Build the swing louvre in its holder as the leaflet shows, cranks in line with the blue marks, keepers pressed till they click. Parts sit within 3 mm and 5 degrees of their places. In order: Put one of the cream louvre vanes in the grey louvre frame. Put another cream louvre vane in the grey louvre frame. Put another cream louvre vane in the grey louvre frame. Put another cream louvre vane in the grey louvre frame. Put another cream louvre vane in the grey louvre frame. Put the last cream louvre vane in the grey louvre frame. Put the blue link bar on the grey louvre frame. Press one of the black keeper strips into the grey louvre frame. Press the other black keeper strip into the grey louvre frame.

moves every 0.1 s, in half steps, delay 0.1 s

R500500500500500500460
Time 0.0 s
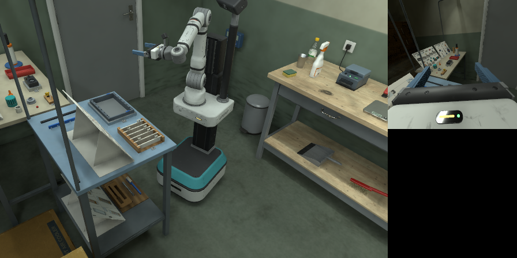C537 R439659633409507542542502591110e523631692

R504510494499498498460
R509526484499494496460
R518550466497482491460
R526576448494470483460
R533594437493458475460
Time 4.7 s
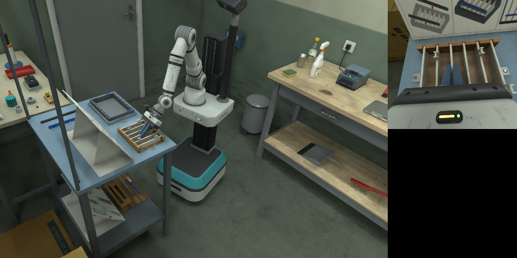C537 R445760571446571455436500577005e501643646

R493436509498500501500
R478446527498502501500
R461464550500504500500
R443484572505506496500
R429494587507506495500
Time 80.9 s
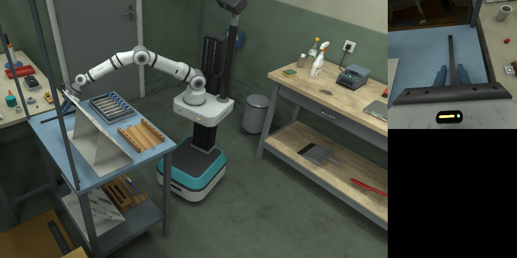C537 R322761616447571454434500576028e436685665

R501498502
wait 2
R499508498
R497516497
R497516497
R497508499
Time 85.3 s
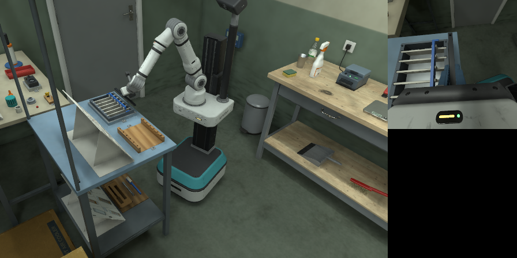C537 R409749657454571554576500564013e487640663

hold
hold
R488502491
R479508484
R482512485
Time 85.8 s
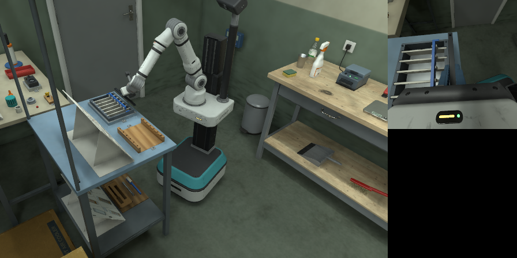C537 R408749656454571554576500564013e486641663

R488512491
R494506496
hold
hold
hold
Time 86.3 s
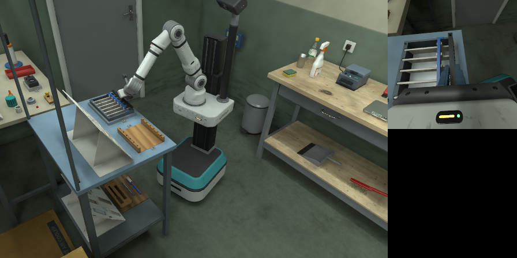C537 R405751654454571554576500564013e483643660

R500502500
R500506500
R500510500
R501512502
R500512500
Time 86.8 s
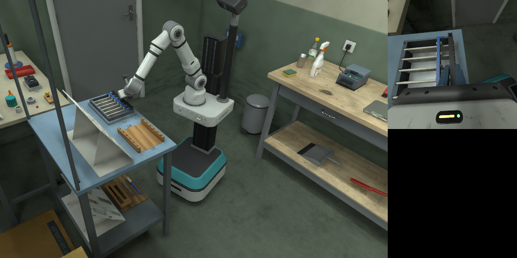C537 R405753654454571554576500564013e483643660

R500512500
R500512500
R500516500
R500520500
R500526500
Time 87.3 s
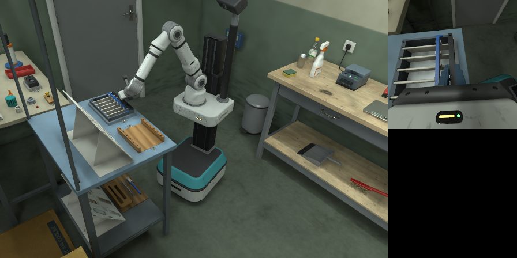C537 R406754654454570554576501564013e482644659

R498528501
R497500499499500498500
R498500501
hold
hold
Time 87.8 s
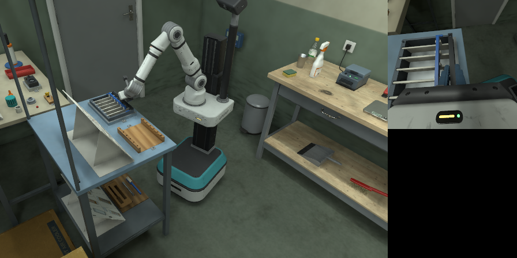C537 R406754653454570555577500564013e482644659

hold
hold
R498500501499500498510
R498500501499500498507
hold
hold
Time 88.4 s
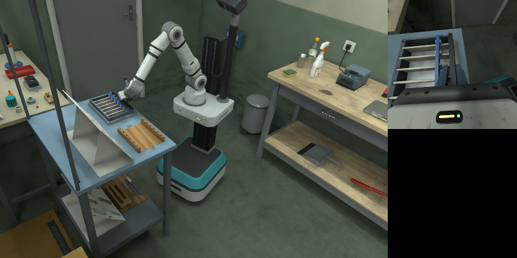C537 R405754654454570555577500564020e482644659

hold
hold
R503480501
R504462499498498501508
R510456486497496499500
R520460467496494495500
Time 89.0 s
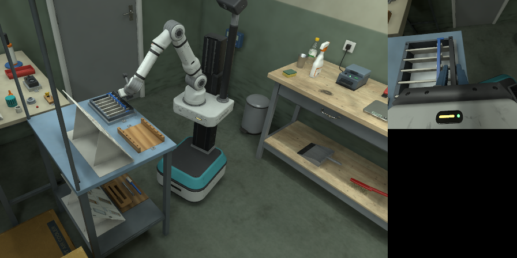C537 R406749653454571553576501565020e484642661

R536468440490486491500
R554476419486476486500
R563480403482468481500
R564482396481464477500
R566482395482460473500
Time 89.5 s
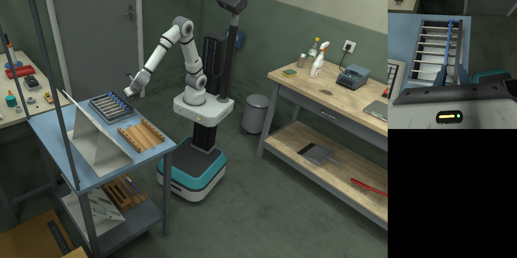C537 R419742633454581536561500579028e496637664

R569480396483458470500
R569480396483460472500
R568480401486464473500
R561482410491470476500
R552484426496478482500
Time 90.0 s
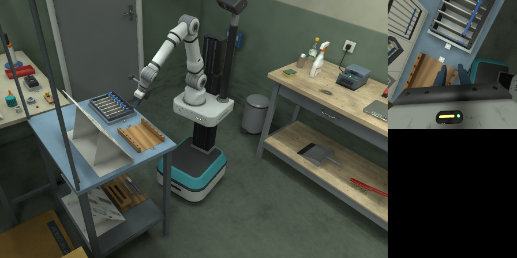C537 R437736607468594510530500596028e504635666

R538490446496488489500
R525494468497494492500
R509496484
hold
hold
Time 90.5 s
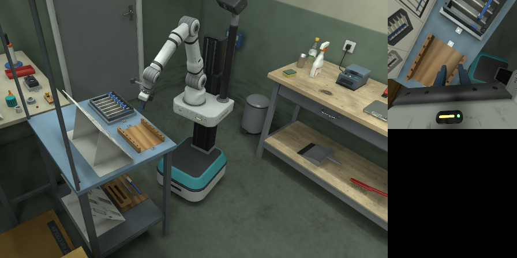C537 R445734596475597506521500598028e505636663

hold
R500498500
R500488500e500486500
R500474500e500472500
R501462502e501462502
R501452502e503458503
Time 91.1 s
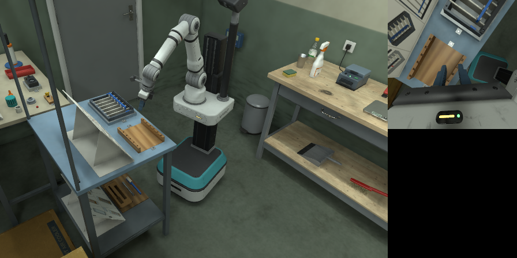C537 R445730596475597505521500598028e504633663

R500448500e503456503
R500452500e501456502
R500456500e500458500
R500458500e500458500
R500460500e500458500
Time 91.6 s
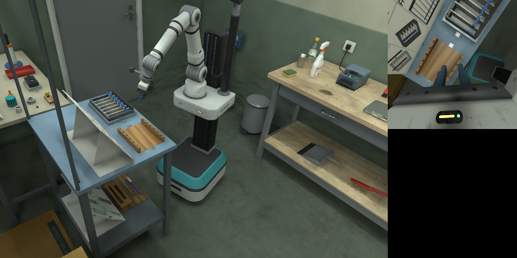C537 R445717596475597506521500598028e505621663

R500460500e500458500
R500458500e500458500
R500458500e500458500
R500458500e500458500
R500460500e500458500
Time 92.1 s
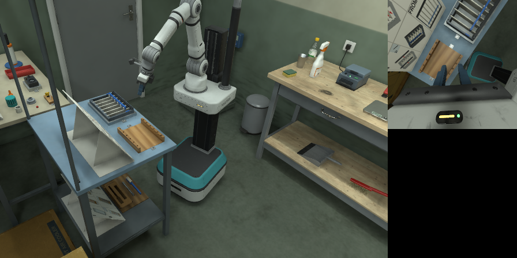C537 R445706596475597506521500598028e505610663

R500460500e500458500
R500466500e499460498
R500478500e499468496
hold
hold
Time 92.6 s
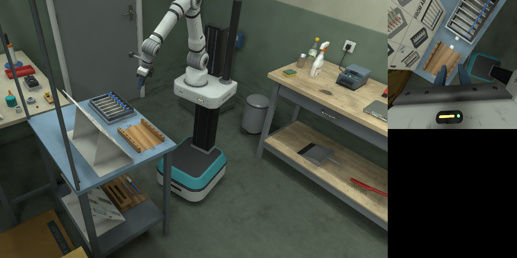C537 R445698596475597505521500598028e505600663

hold
hold
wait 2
B500500505
B500500514
B500500526
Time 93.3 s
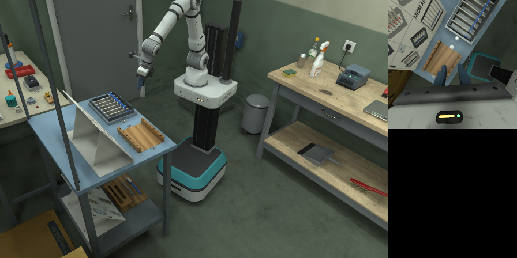C537 R445698596475597505521500598028e504599662

R502498499 B500500538
B500501550
R502500499 B501501561
B501502572
R501500497500498500500 B501503582
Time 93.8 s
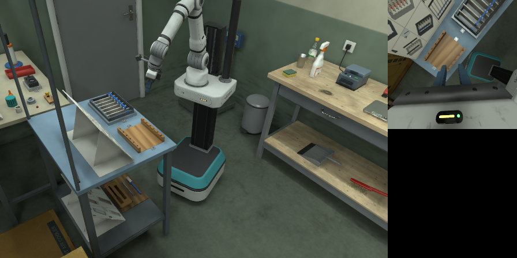C537 R457698588474597503510500600028e508599661

R502498499 B501504591
B501505599
R502500499 B502507606
B502508610
B502509613
